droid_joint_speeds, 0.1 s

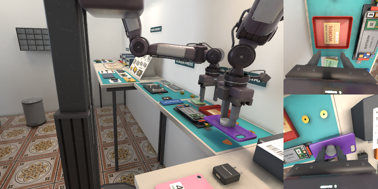R joints 72 38 -110 96 -60 -17 146, 410 -164 76, 0 0 -100, 0 -100 0, 34. L joints 12 -1 -13 76 -33 -88 -36, 487 95 53, 1 0 -100, -99 -13 -1, 66. Torso joints 922. Base. Camera 63 -611 321, 12 94 -31, 99 -12 2

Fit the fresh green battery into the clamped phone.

[0.00, 0.00, 0.00, 0.00, 0.00, 0.00, 0.00, 0.80, -0.21, 0.12, 0.48, 0.24, -0.36, 0.00, -0.35, 0.40, 0.000, 0.000, 0.000, 0.00]
